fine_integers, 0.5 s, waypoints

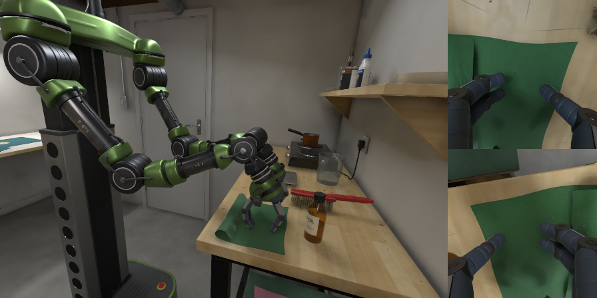R 694 -88 946, -1 0 -100, -100 5 1, 44, tips 0 -31 146, 12 30 147, -12 30 147. L 696 65 947, -1 0 -100, 100 3 -1, 44, tips 0 31 146, 12 -30 147, -12 -30 147. Base. Camera 745 -630 1318, -30 92 -26, 95 32 4
69376,-8766,94587,21676,-22674,-52,4424,0,-3140,14564,1152,2997,14685,-1151,2992,14664,69639,6458,94666,-21871,-22503,57,4418,0,3135,14568,1151,-2997,14681,-1152,-2989,14672,0,0,0

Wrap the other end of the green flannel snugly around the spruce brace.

71455,-8772,94181,21738,-22735,40,4492,0,-3147,14560,1151,3000,14692,-1151,3004,14670,71562,6469,94176,-21907,-22546,-5,4494,0,3142,14563,1152,-3060,14707,-1151,-2968,14678,-15,-41,-3
